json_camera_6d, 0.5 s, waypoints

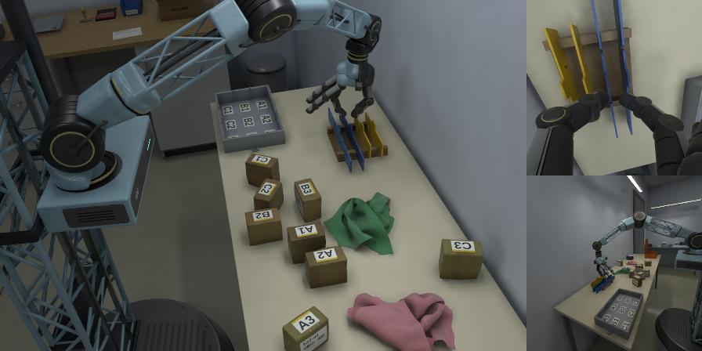R 270 -203 1678, -4 78 62, -100 -8 3, 12, tips 0 -19 176, 30 124 157, 0 17 178, -30 124 157. Camera 1019, -9 -78 -61
{"arm": {"position": [0.270, -0.203, 1.678], "rotation": [-0.074, 0.619, -0.782, -0.997, -0.076, 0.035], "gripper": 0.012, "thumb": [0.000, -0.019, 0.176], "index": [0.030, 0.124, 0.157], "middle": [0.000, 0.017, 0.178], "ring": [-0.030, 0.124, 0.157]}}

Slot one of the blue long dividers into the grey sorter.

{"arm": {"position": [0.262, -0.199, 1.677], "rotation": [-0.680, 0.500, -0.537, -0.734, -0.464, 0.497], "gripper": 0.012, "thumb": [0.000, -0.019, 0.176], "index": [0.030, 0.124, 0.157], "middle": [0.000, 0.017, 0.177], "ring": [-0.030, 0.124, 0.157]}}
